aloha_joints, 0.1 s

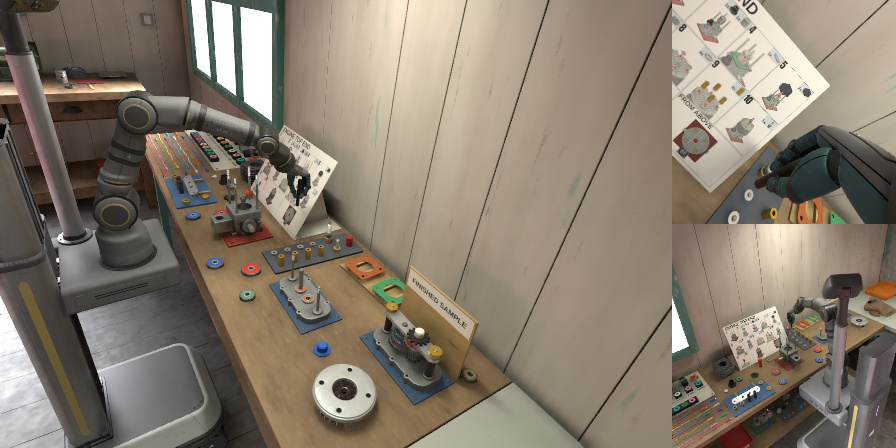R joints 11 13 -6 97 18 36 -26, 546 -99 187, 0 0 -100, 100 -2 0, 4, tips 13 31 105, 20 48 105, 5 47 106. Torso joints 460. Base. Camera 29 -1051 726, 50 70 -51, 84 -53 8
[0.188, 0.230, -0.106, 1.686, 0.312, 0.623, -0.459, 0.05, 0.013, 0.031, 0.105, 0.020, 0.048, 0.105, 0.005, 0.047, 0.106, 0.460, 0.000, 0.000, 0.000]

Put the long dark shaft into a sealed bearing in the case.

[0.382, 0.302, -0.120, 1.556, 0.460, 0.745, -0.721, 0.00, 0.012, 0.040, 0.102, 0.019, 0.043, 0.104, 0.005, 0.042, 0.104, 0.460, 0.000, 0.000, 0.000]
